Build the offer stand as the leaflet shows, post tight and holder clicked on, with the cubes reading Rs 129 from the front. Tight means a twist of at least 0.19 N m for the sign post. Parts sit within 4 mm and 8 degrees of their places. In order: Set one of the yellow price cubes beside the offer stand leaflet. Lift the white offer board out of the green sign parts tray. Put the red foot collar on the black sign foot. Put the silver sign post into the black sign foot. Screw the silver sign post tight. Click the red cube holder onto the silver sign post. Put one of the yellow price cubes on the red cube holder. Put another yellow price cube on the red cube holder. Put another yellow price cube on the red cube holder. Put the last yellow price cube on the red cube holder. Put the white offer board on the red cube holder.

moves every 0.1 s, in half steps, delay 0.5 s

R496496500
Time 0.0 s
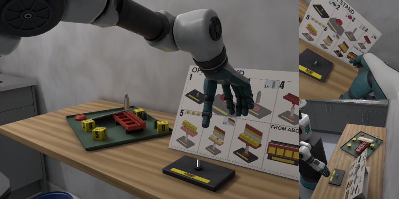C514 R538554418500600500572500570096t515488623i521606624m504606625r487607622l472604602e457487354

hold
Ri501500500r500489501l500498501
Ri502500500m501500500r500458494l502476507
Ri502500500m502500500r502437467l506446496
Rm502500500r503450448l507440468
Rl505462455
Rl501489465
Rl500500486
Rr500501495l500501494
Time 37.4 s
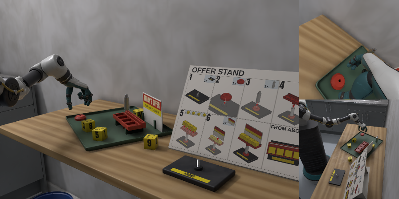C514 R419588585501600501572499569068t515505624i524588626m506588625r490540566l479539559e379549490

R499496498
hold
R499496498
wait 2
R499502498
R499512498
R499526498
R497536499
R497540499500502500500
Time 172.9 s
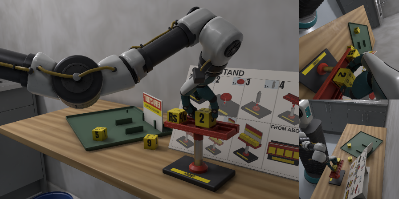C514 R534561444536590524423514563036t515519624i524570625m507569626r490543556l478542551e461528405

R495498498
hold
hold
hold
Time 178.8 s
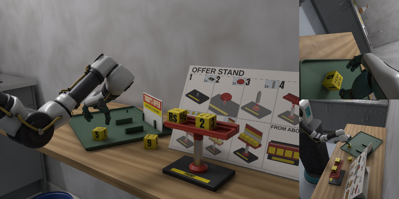C514 R451586520501591542408484535055t515512624i524582625m506582625r490540567l479539560e418564443

R498538501
R498536501
R498526501
R497516499
R497506499
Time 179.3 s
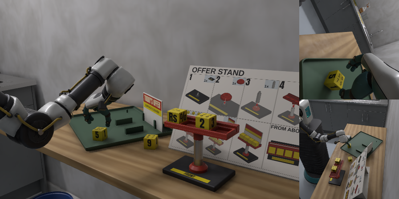C514 R451588520501591542408484535055t515512624i524582625m506582625r490540567l479539560e418565442

hold
hold
hold
Rt500505500i500495500m500495500
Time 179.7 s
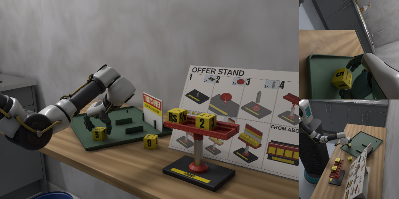C514 R451596520500591542408484535055t515512624i524582625m506582625r490540567l479539560e417565442

R497496499500502500500
Rt500505500i500495500m500495500
Rt500504500i500495500m500495500
Rt500504500i500495500m500496500
Rt500504500i500495500m500496500
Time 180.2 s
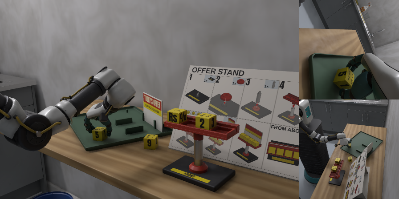C514 R451597520501591542408484535055t515512624i524582625m506582625r490540567l479539560e417566442

Rt500504500i500494500m500495500
Rt500499500i500494500m500501500
Rt500503499i500498499m500499499r500500499l500500499
Rt500510498i499497499m500497499r500500498l500500498
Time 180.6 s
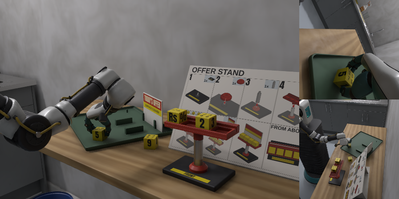C514 R451597520501591542408484536042t515518624i524575626m506575625r490540567l479539560e417566441

Rt501517497i499495499m500494499r500500497l500500497
Ri499494499m500494499r500500497
Ri499492498m500492498r500500497l501501497
R497492499r500500497
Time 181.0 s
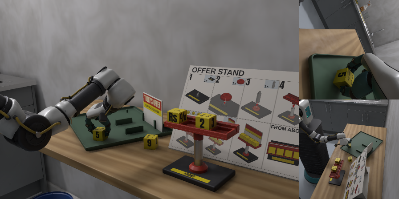C514 R451597520501591542408484536039t515518625i524570626m506573625r490540567l479539560e417566441

R497484499r500500497l501501498
R506468490502506499500r500500497l500500498
R521452479502516499500
R540440459500532500500r500501497l500500498
